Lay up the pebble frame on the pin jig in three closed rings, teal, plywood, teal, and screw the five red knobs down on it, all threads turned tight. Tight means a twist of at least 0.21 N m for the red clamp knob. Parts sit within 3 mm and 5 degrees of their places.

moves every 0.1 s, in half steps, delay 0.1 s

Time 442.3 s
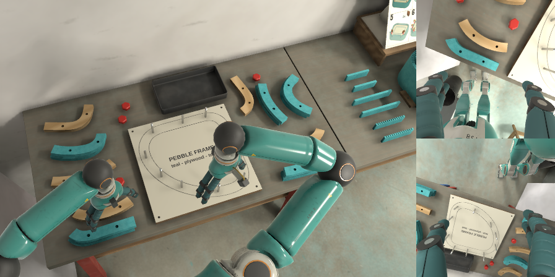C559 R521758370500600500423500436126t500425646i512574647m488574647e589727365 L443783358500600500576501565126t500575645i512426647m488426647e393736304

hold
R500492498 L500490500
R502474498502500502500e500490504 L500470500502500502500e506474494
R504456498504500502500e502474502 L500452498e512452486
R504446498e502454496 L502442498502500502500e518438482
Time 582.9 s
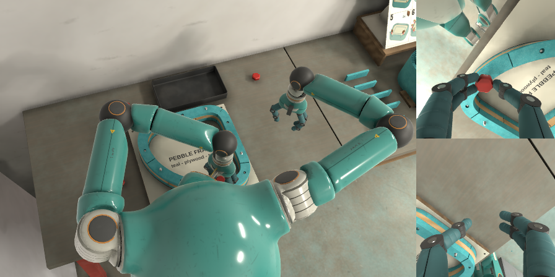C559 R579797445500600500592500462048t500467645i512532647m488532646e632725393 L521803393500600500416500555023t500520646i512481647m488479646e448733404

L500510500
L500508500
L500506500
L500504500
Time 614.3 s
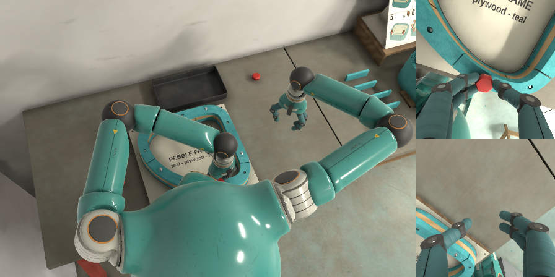C559 R579797445500600500592500462048t500467645i512532647m488532646e632725393 L522806393500600500586500551021t500519645i512481646m488480646e450732404

L500500498502604500500
L500500496502604500500
L498498498502604500500
L498498498500600500500
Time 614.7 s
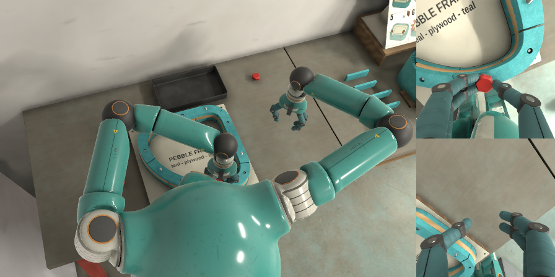C559 R579797445500600500592500462048t500467645i512532647m488532646e632725393 L522806393500600500597500474021t500519645i512481646m488480646e450732404

L498500498500582500500
L498500498500562498500
L498498498500542498500
L498498500500526500500
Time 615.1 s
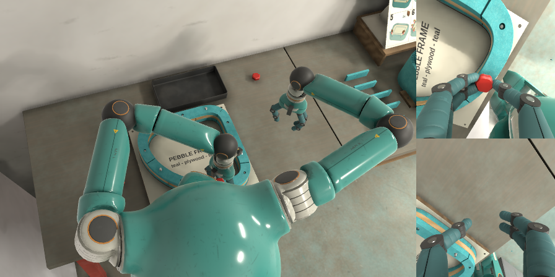C559 R579797445500600500592500462048t500467645i512532647m488532646e632725393 L522806392500600500564500423021t500519645i512481646m488480646e450732404

L498500500500514500500
hold
hold
R476500509500490500500 Lt500482492i500515495m500513496
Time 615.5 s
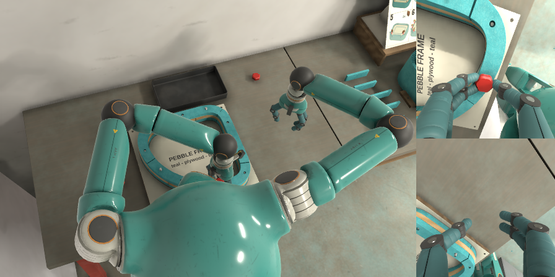C559 R579797445500600500592500462048t500467645i512532647m488532646e632725393 L522806392500600500554500416021t500519645i512481646m488480646e450732404

R447500521500480500500 L500498500t500494498i500505499m500504499
R419500532500472500500 Lt500501500i500499500m500499500
R399500539500466500500 L498494500t500502500i500498500m500498500
R391502543500462500500 L494476500t500503500i500497500m500497500
